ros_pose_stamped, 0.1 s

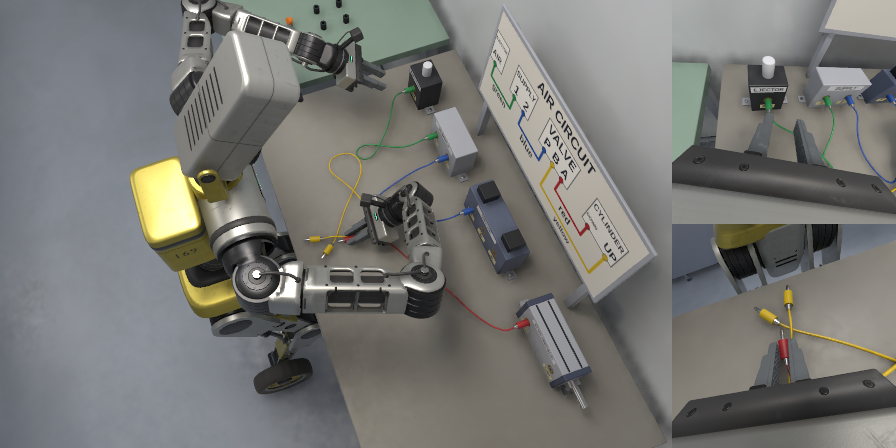R 283 -73 19, -72 10 -69, 14 99 1, 13. L 487 255 139, 75 -27 -60, -33 -94 0, 30. Base. Camera 102 -599 1364, 11 39 -91, 94 -35 -4
right_pose: {position: {x: 0.2829, y: -0.0729, z: 0.0187}, orientation: {x: -0.062, y: -0.917, z: -0.029, w: 0.392}}
right_gripper: {position: 0.0133}
left_pose: {position: {x: 0.4868, y: 0.2551, z: 0.1386}, orientation: {x: 0.881, y: -0.151, z: 0.441, w: 0.077}}
left_gripper: {position: 0.0296}
base: {forward: 0.0000, left: 0.0000, turn_left: 0.000}

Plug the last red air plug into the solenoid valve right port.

right_pose: {position: {x: 0.2828, y: -0.0734, z: 0.0178}, orientation: {x: -0.062, y: -0.918, z: -0.028, w: 0.391}}
right_gripper: {position: 0.0000}
left_pose: {position: {x: 0.4869, y: 0.2549, z: 0.1386}, orientation: {x: 0.881, y: -0.151, z: 0.441, w: 0.077}}
